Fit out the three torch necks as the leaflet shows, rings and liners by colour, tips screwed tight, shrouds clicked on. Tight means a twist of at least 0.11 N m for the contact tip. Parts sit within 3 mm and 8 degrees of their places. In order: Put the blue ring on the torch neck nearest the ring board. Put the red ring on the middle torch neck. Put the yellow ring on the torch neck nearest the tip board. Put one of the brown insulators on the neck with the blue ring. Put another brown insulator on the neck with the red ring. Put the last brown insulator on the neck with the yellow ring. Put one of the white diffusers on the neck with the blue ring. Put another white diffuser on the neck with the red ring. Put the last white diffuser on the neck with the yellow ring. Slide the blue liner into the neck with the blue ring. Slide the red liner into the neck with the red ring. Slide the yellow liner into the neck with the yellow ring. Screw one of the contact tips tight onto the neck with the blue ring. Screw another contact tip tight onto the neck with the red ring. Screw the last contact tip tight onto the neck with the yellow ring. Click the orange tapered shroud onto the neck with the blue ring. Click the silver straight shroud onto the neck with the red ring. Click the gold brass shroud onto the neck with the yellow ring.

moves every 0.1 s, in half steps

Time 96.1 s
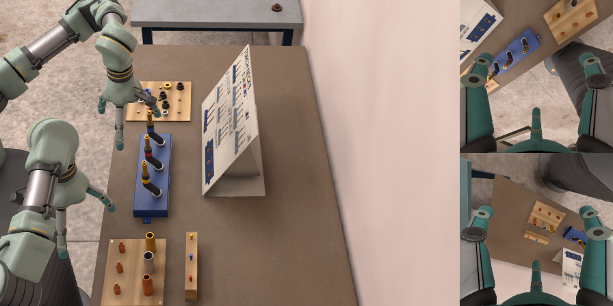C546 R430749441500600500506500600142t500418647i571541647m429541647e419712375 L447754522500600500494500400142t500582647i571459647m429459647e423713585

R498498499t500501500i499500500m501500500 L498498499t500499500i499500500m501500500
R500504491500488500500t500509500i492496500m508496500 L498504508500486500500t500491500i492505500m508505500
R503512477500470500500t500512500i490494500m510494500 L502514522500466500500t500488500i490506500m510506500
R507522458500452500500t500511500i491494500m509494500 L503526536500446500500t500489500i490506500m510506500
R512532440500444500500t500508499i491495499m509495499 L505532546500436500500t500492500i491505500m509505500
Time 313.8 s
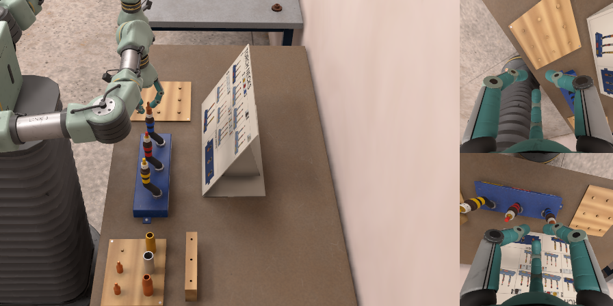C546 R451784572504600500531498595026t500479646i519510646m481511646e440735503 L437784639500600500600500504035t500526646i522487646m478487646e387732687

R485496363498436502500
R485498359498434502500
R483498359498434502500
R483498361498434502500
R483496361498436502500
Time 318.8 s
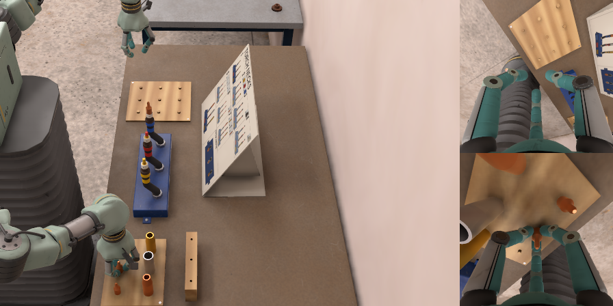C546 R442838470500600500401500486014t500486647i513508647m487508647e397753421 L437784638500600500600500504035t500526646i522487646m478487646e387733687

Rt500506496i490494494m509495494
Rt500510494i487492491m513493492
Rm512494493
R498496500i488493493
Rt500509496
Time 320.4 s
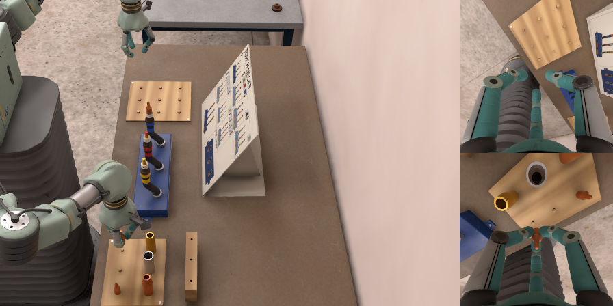C546 R443819484500600500415500447011t500487646i512507646m487507645e405743427 L437784638500600500600500504035t500526646i522487646m478487646e387733687

R512400603500420500500
R512402601500420500500
R510402600500420500500
R512404603500422500500
R512412609500422500500
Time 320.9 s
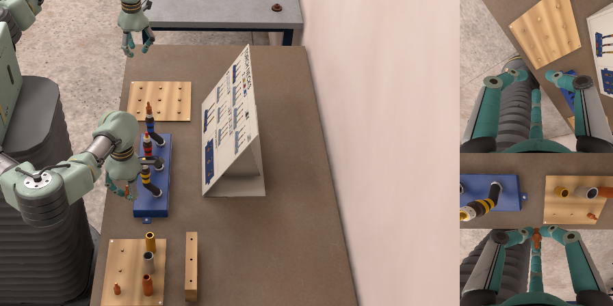C546 R446800503500600500454500411011t500487646i512507646m487507645e418729441 L437784638500600500600500504035t500526646i522487646m478487646e387733687

R514426617500420500500
R515448627500420500500
R515470633500420500500
R517486637500420500500
R515494637502420500500
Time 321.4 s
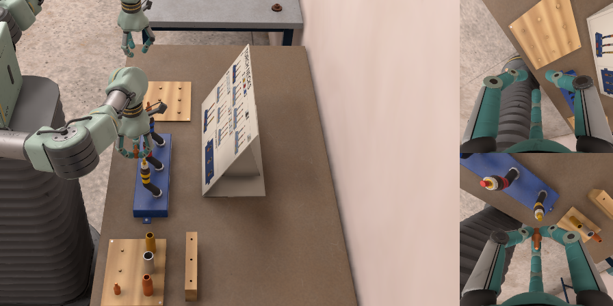C546 R450788532500600499516499401011t500487646i512507646m487507645e430720465 L437784639500600500600500504035t500526646i522487646m478487646e387733687

R515498631502420500500t500509495m511495494
R514498619502422500500
R509504590502432500500
R506508562502446500500
R503508532502466498500
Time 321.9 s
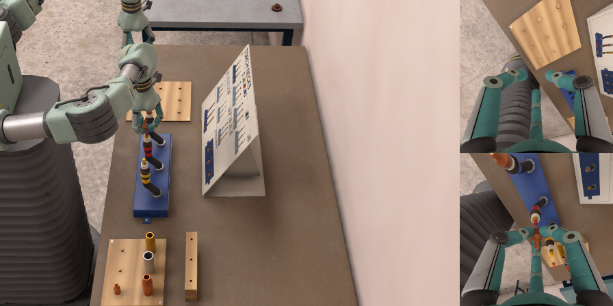C546 R453789555499600500564500423011t500487645i512507646m488507645e435719487 L437784639500600500600500504035t500526646i522487646m478487646e387733687

hold
hold
hold
R496498498500500500500
hold
R496500498500496500500
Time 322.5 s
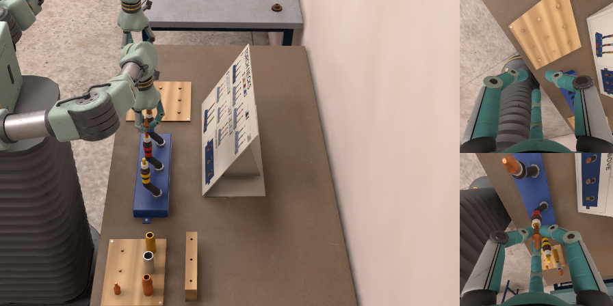C546 R453790557500600500569500428011t500487645i512507646m488507645e436720489 L437784639500600500600500504035t500526646i522487646m478487646e387733687

R496504496500490500500
R494508494500480500500
R494510494500456500500
R496510496500426500500
R496510498500400500500
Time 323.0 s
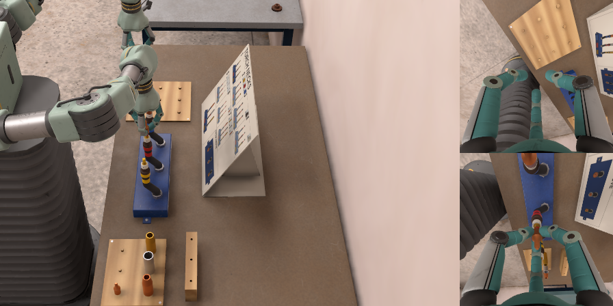C546 R453792556500600500587500452011t500487645i512507646m488507645e436720489 L437784639500600500600500504035t500526646i522487646m478487646e387733687

R498508498500384500500
R498508498500376500500
R498508496500372500500
R498506496500382500500
R498504496500400500500
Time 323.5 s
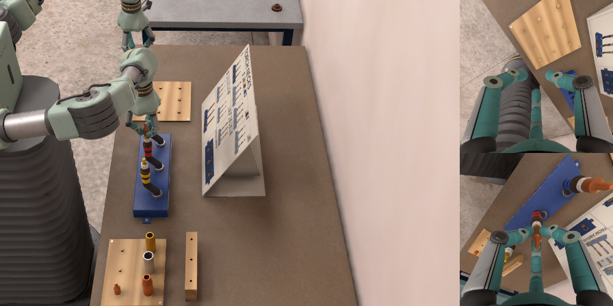C546 R453794556500600500593500536011t500487645i512507646m488507645e436719490 L437784639500600500600500504035t500526646i522487646m478487646e387733687

R498502498500438500500
R498500498500478500500
R498500498500518500500
R498500498500548500500
R498502498500574500500
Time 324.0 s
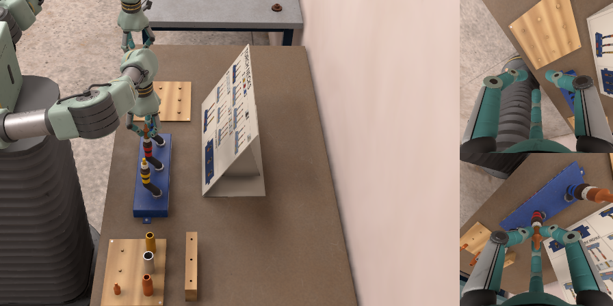C546 R453795556500600500593500538011t500487645i512507646m488507645e436719490 L437784639500600500600500504035t500526646i522487646m478487646e387733687

R496502500500592500500
R496500500500606500500
R496500500500616498500
R498500498500624498500
R498502498500630498500
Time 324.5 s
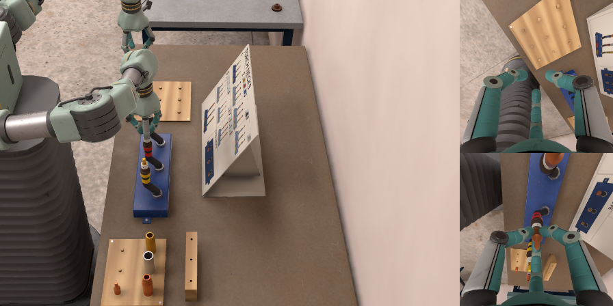C546 R453796556500600499592500460011t500487645i512507646m488507645e436721490 L437784639500600500600500504035t500526646i522487646m478487646e387733687

R498500498502634500500
R498500500502636500500
R496498500500638500500
R498498500500638500500i486494493m510494495
R498498498500638500500
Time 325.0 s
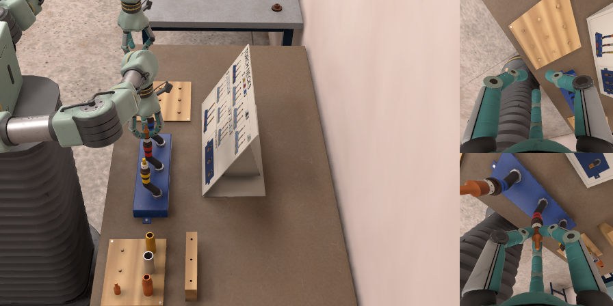C546 R453796557500600500516500401012t500487645i513506646m488509645e437724489 L437784639500600500600500504035t500526646i522487646m478487646e387733687

R498498498500638500500
R496498498500638500500i486494492m509492494e506528498
R496498498500638500500
R496500498500640500500
R496498498500640500500
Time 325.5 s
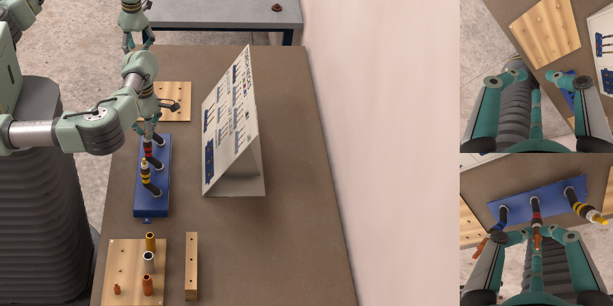C546 R453796557500600500425500433011t500487645i513506646m488508645e438729488 L437784639500600500600500504035t500526646i522487646m478487646e387733687

R496498500500640500500i485495492m509493495
R496498500500638500500
R496498500500638500500
R496498500500638500500
R496498500500638500500
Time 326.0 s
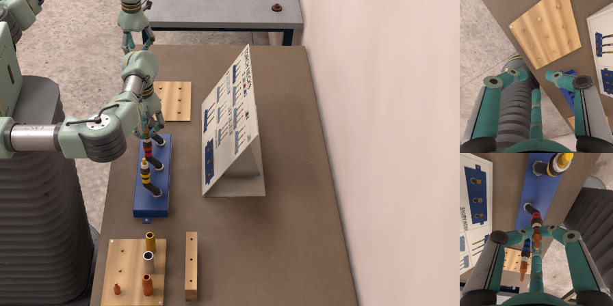C546 R453796556500600500402500518011t500487645i513506646m488507645e439734487 L437784639500600500600500504035t500526646i522487646m478487646e387733687

R498498500500638500500e504538500
R496498500500638500500
R496498500500638500500
R496500500500638500500
R496500500500638500500t501509496i485496493m508493496
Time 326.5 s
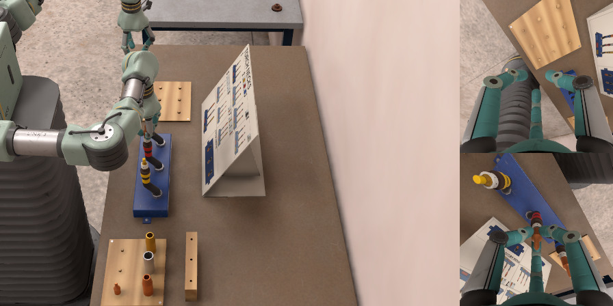C546 R453796556500600500462500593011t500486645i512506645m488507645e439741487 L437784639500600500600500504035t500526646i522487646m478487646e387733687

R496498500500640500500
R498498500500634500500
R498500500500598498500t501510495i487495493m511495494
R498500498500554498500
hold
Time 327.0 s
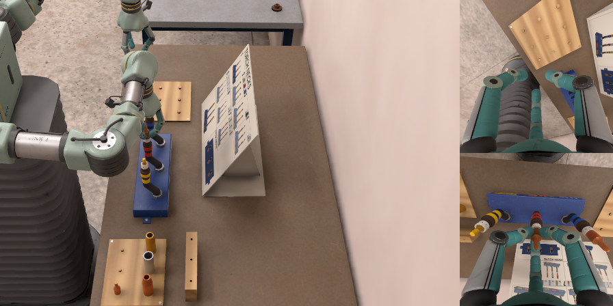C546 R453796556500600500541500591011t500486646i511507645m486506646e440747488 L437784639500600500600500504035t500526646i522487646m478487646e387733687

R500498498500506500500
hold
hold
Ri488493494m511496495
R498500498502498500500t500505498i493496497m506498498
R498500498502492500500t500501500i499500500m501500500
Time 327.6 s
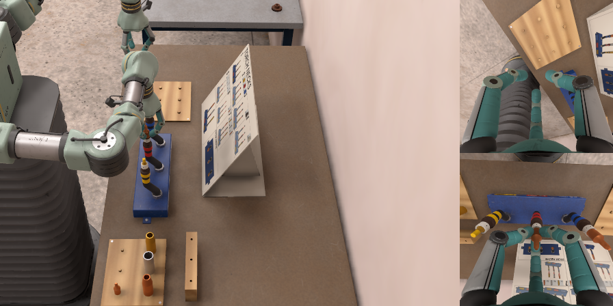C546 R453796556500600500544500590012t500486646i511507646m487506646e440747488 L437784639500600500600500504035t500526646i522487646m478487646e387733687

R498500498500482500500t500499500i501501500m499501500
R498500498500468500500t500497500i502501500m498501500
R496500498500444500500t500496499i503502499m497502499
R496498498500412500500m497502500
R496496496500386500500t500498500i503502500
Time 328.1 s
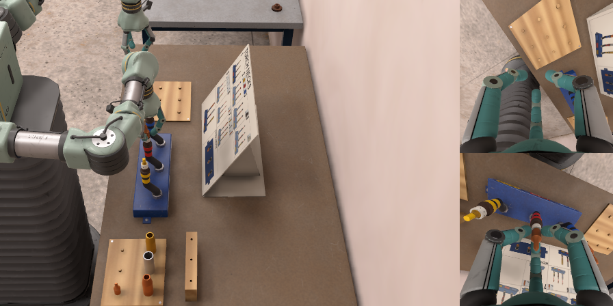C546 R453797556500600500507500600020t500482645i515509645m483508646e440745487 L437784639500600500600500504035t500526646i522487646m478487646e387733687

R498496496500370500500t500498501i503501501m498502501
R498496498502364500500t500498501i503501501
R498498498502362500500t500498501m499502501
R498498498500362500500
R498498498500362500500
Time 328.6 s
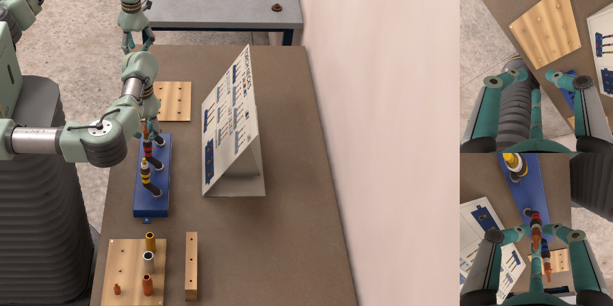C546 R453797556500600500421500561025t500479646i518511646m482510647e439738487 L437784639500600500600500504035t500526646i522487646m478487646e387733687

R498496498500362500500t500499500i501500500
R498496498500362500500
R496496498500362500500e498482504
R496498498502362500500
R498498498502362500500
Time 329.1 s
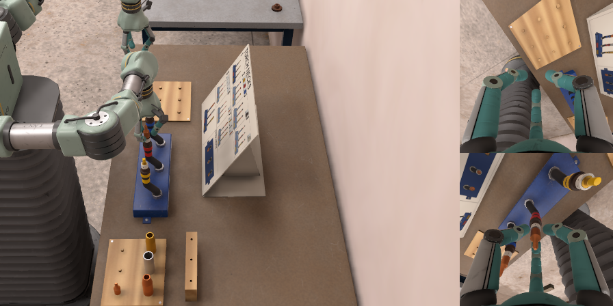C546 R453796556500600500406500466026t500479646i518511646m482510647e438732487 L437784639500600500600500504035t500526646i522487646m478487646e387733687

R498498498500362500500
R498496498500362500500
R496498498500362500500
R498498498502362500500
R498498498502362500500
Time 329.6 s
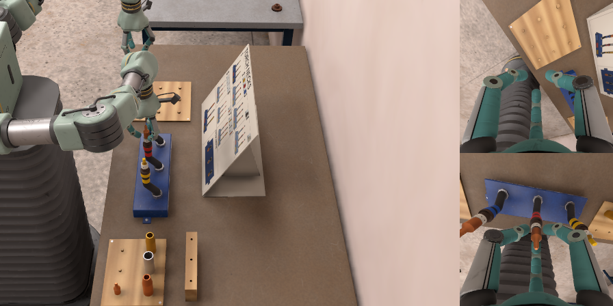C546 R453796556500600500478500402026t500479646i518511646m482510647e438727488 L437784639500600500600500504035t500526646i522487646m478487646e387733687

R498498498500362500500
R498496498500360500500
R498496498500360500500
R498498498500362500500
R498498498500362500500
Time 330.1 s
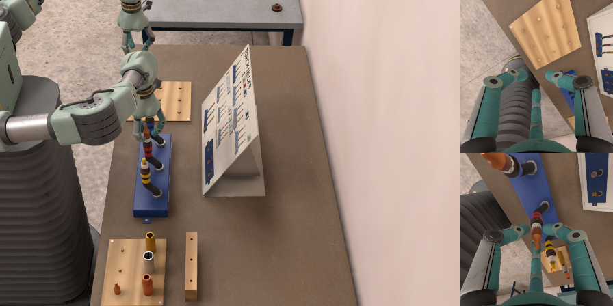C546 R453796556500600500571500430026t500479646i518511646m482510647e437723489 L437784639500600500600500504035t500526646i522487646m478487646e387733687

R498498498500362500500
R498496498502362500500
R498496498502362500500
R496498498500362500500
R498498498500362500500
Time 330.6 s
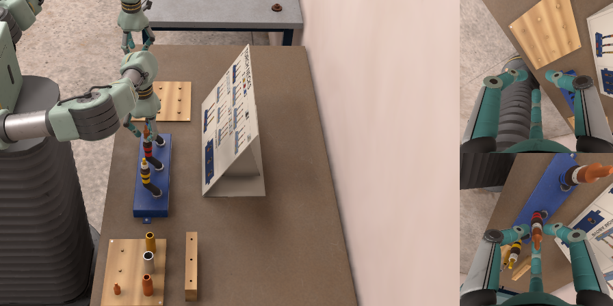C546 R453796556500600500598500522026t500479646i518511646m482510647e436720490 L437784639500600500600500504035t500526646i522487646m478487646e387733687

R498498498500382500500
R498498498500424500500
hold
R498498498500488500500
hold
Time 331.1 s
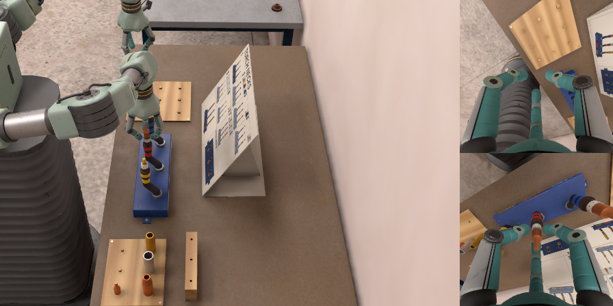C546 R453797556500600500579500561026t500479646i518511646m482510647e436719490 L437784639500600500600500504035t500526646i522487646m478487646e387733687

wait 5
R496498496
hold
hold
hold
R500496498500502500500t500503500i498499500m504498500
R500496498500506500500t500505500i496498500m505497500
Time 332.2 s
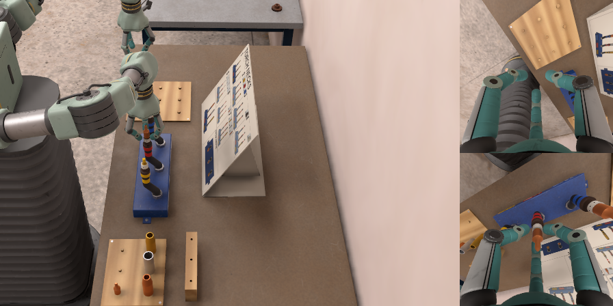C546 R453797556500600500579500561026t500479646i518511646m482510647e436719490 L437784639500600500600500504035t500526646i522487646m478487646e387733687

R500496498500514500500
R498498498500522500500t500505500i496498500m505497499
R498498498500542500500t500505500i496498500
R498498498500564500500i498499500m503499500
R498498498500594500500t500502498i495497497m505497497
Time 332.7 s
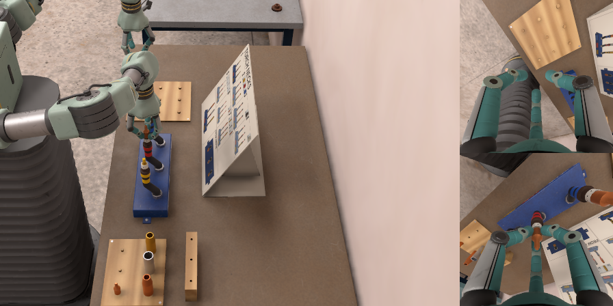C546 R453796556500600500591500542014t500486647i514508647m487508647e436719490 L437784639500600500600500504035t500526646i522487646m478487646e387733687

R498498498500618498500t500507496i489494494m511493494
R498498498500634498500t500511493i484492490m515490490
R496496498500642500500t500513493i483491490m516490490e506522496
R498496500500644500500t500513493i483491490m516491490
R498496498500644500500
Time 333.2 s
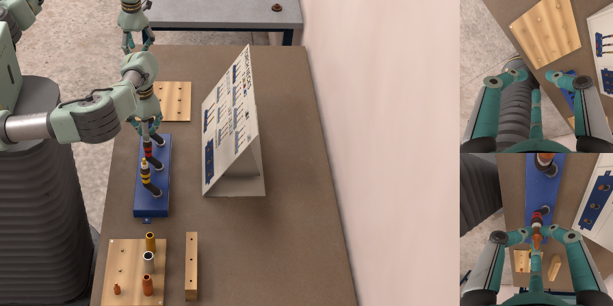C546 R453797556499600500588500452011t500487645i513507646m489505646e437722489 L437784639500600500600500504035t500526646i522487646m478487646e387733687

R498496498500644498500
R498496498500644498500
R500496498500644498500
R500496498500644500500
R500496496500644500500
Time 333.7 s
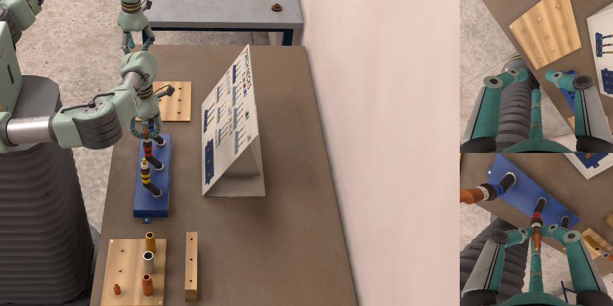C546 R453797556500600500513500401011t500486646i513507646m489505646e437726488 L437784639500600500600500504035t500526646i522487646m478487646e387733687

R500496496500644500500
R500496496500646498500
R500496496500646498500
R500496494500644500500
R500496494500644500500e506532500
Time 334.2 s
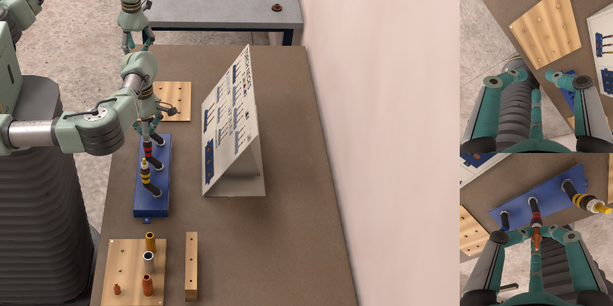C546 R453797557500600500421500439011t500487646i513507646m489505646e438730487 L437784639500600500600500504035t500526646i522487646m478487646e387733687

R498496494500644500500
R498494494500644500500
R498496494500644500500
R498494494498646500500
R496496494498646500500
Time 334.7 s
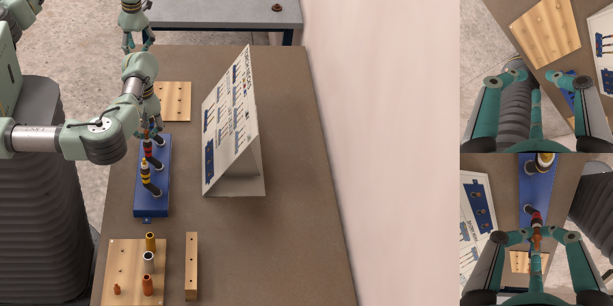C546 R453797556500600501407500537011t500487645i513507646m489505646e439736487 L437784639500600500600500504035t500526646i522487646m478487646e387732687

R496496494500644500500m518492489
R496496496500644500500
R496494496500644500500
R494494496500644502500
R494494496500636500500
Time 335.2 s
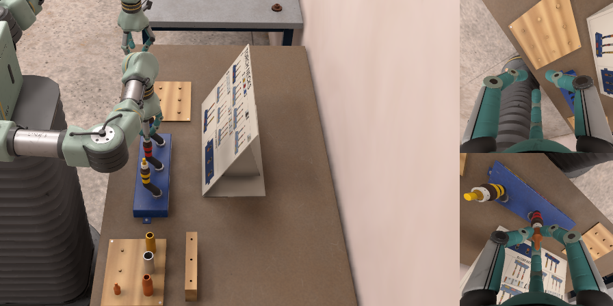C546 R454797556500600500486500599011t500487645i513507646m489506646e440743487 L437784639500600500600500504035t500526646i522487646m478487646e387732687

R494494496500598500500
hold
hold
R496494498
hold
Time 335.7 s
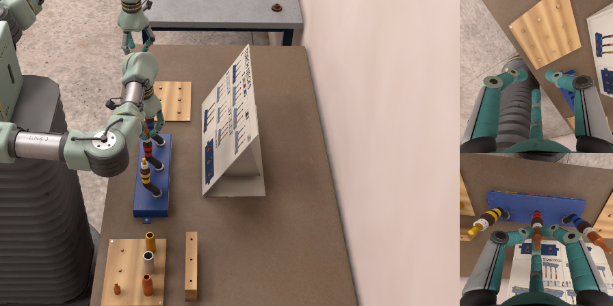C546 R453797556500600500539500592011t500487645i513507646m489506646e440746487 L437784639500600500600500504035t500526646i522487646m478487646e387732687

R496494498500500500500
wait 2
R496494498500494500500t500506497i491494495m509495495
R496494498500486500500t500501500i499500500m501500500
R496494498500474500500t500498500i501501500m499501500
R496496498500456500500t500497500i502501500m498501500
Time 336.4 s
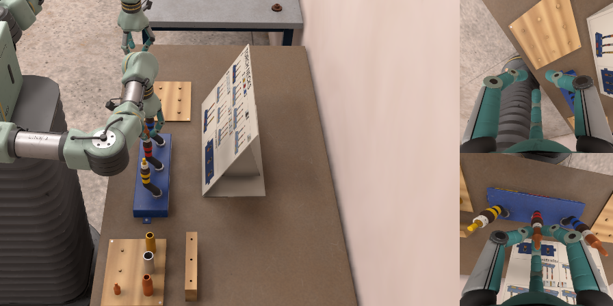C546 R453796556500600500530500595015t500486646i514509647m487507647e440745487 L437784639500600500600500504035t500526646i522487646m478487646e387732687

R496496498500426500500t500496499i503501499m498502499
R496498498500396500500t500496500i504502500m495503499
R498498500500374500500t500496500m495504499
R498498498500366500500t500497501m496503500
R498498498500364500500m498501501
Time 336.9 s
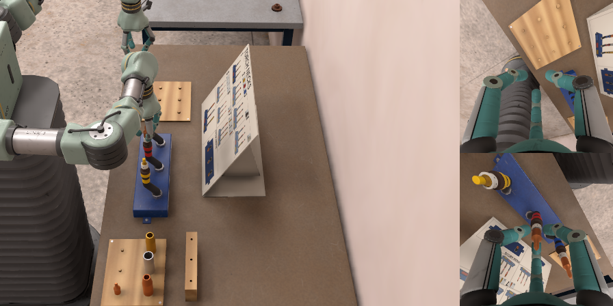C546 R453796556500600500453500588026t500480646i518511646m481511646e439740487 L437784639500600500600500504035t500526646i522487646m478487646e387732687

R498496498500364500500t500498501m500500501e498476502
R498496498500362500500
R498498498500362500500
R498498498500362500500
R498498498500362500500
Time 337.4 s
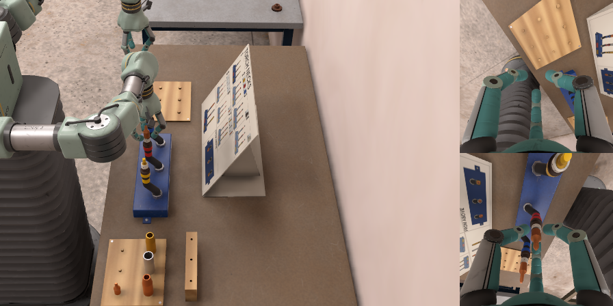C546 R453797556500600500400500508027t500479647i518511646m481511647e439734487 L437784639500600500600500504035t500526646i522487646m478487646e387733687

R498498498500362500500
R498496498500362500500
R498496498500364500500
R498496498500364500500
R498498498500362500500
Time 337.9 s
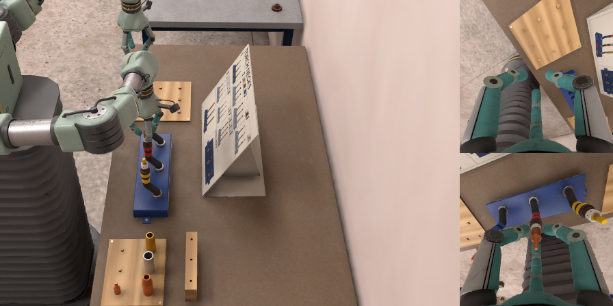C546 R453796556500600500439500421027t500479647i518511646m481511647e438728488 L437784639500600500600500504035t500526646i522487646m478487646e387733687

R498498498500362500500
R496498498500362500500
R498496498500362500500
R496496498500362502500
R498498498500362500500
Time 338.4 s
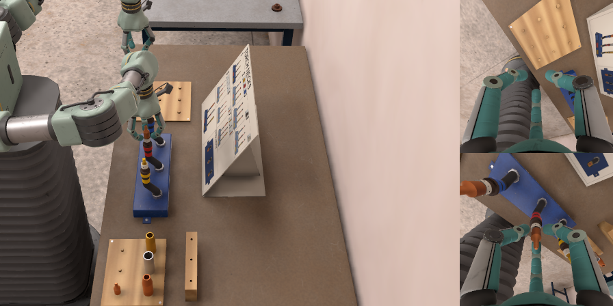C546 R453796556500600499524499403027t500479647i518511646m482511647e437724489 L437784639500600500600500504035t500526646i522487646m478487646e387733687

R498498498502364500500
R498498498502362500500
R498498496500362500500
R498498498500362500500
R498498498500364500500
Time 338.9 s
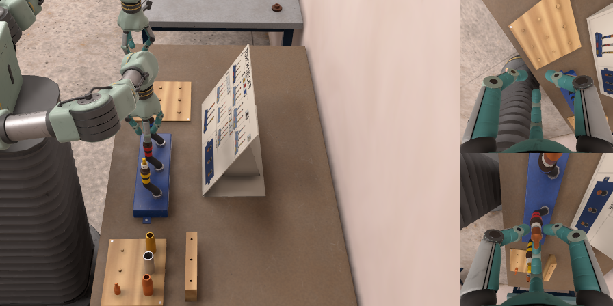C546 R453796556500600500597500478027t500479647i518511646m482511647e436721489 L437784639500600500600500504035t500526646i522487646m478487646e387733687

R498496498500364500500
R498496498500362500500
R496498498500370500500
R496498498500406500500
hold
